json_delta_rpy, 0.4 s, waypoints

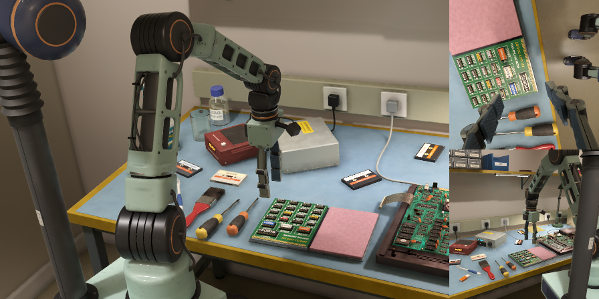R 484 67 1003, 0 0 -100, -97 -26 0, 70. Base. Camera -585 -769 1815, 65 60 -46, 63 -77 -10

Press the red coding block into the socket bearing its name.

{"arm": {"position": {"x": -1.9, "y": 0.0, "z": 2.2}, "rotation": {"roll": -0.1, "pitch": 0.5, "yaw": 0.0}}, "base": {"forward": -0.1, "left": 0.1, "turn_left": 0.0}}
